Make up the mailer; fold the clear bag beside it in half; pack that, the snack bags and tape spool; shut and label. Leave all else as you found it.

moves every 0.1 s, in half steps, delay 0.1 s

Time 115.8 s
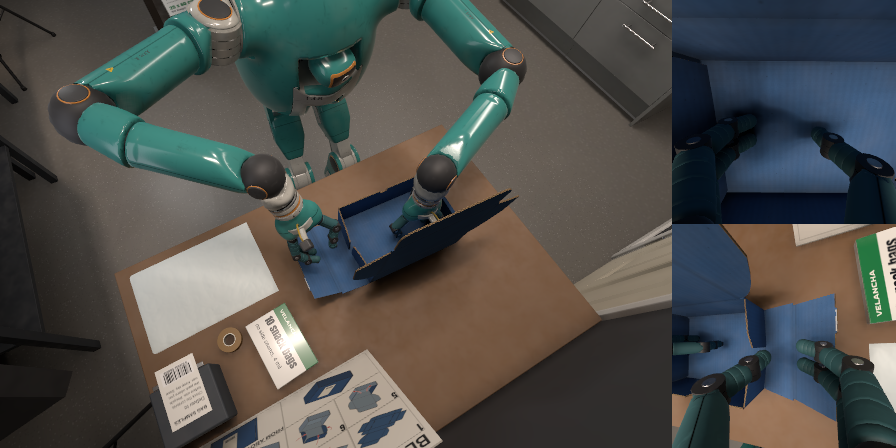C566 R491671309539590483415528455027t500477645i512521646m488522647e400610343 L550697333502600495408500460060t500539645i512462646m488462645e589635398

R445506475532490488500
R440518469530490481500
R437536464523492475500
R436548460519494470500
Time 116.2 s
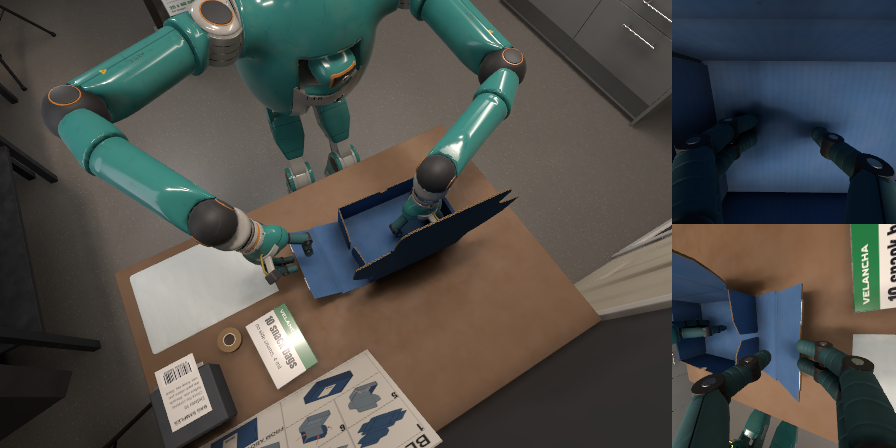C566 R478673304550586506423548458027t500477645i512521646m488522647e393613346 L550697333503600495408501461060t500539645i512462646m488462646e589635398

R437556458515494467500
R441552459512494470500e497540497
R465534476507496481500 Lm500498503
R490512491
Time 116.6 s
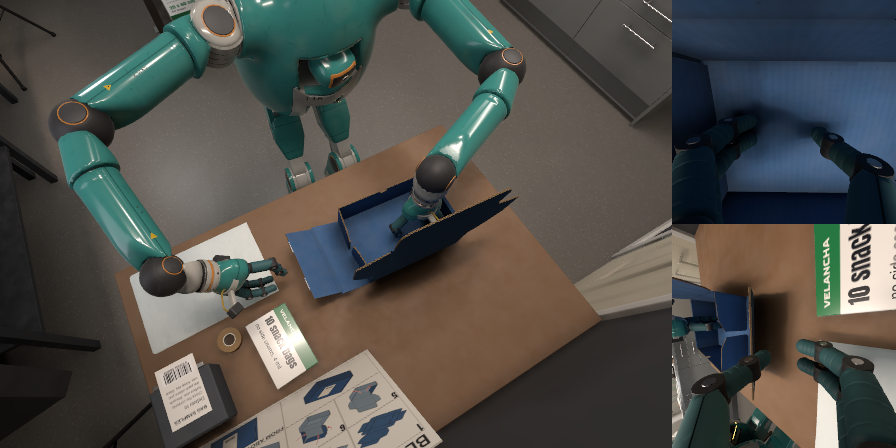C566 R465684296567572517438568461027t500477645i512521646m488522647e390622348 L550697333503600495408501461060t500539645i512462646m488462646e589635397

hold
hold
hold
hold
Lm500498502
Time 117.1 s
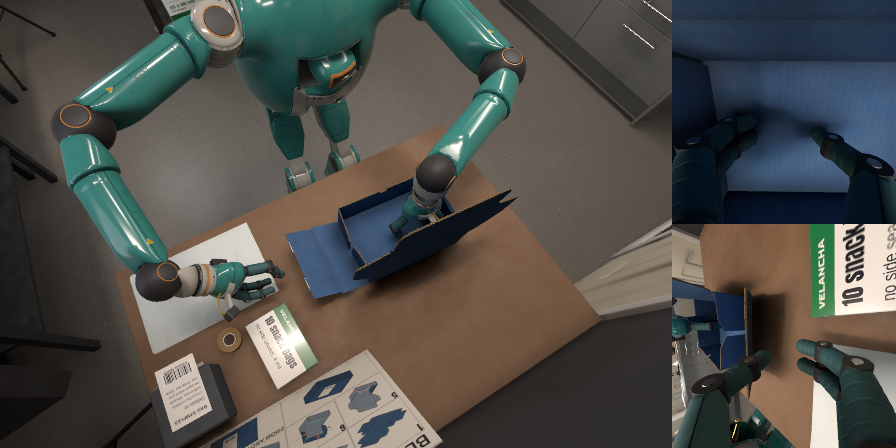C566 R465684296568571518439569461027t500477645i512521646m488522647e390623347 L550697333503600495408501461060t500539645i512462646m488462647e589635397

hold
R500498500
R499498502 Lm500497501
hold
hold
